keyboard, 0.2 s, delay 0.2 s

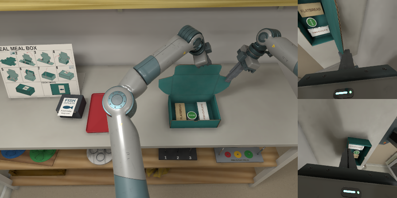R 380 772 707, -37 93 -2, 0 -2 -100, 2. L 264 668 716, 49 80 36, -9 -36 93, 0. Base. Camera 972, -1 80 61, 100 1 0

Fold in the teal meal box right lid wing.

R> f1 x2 L> a1 f10 s17
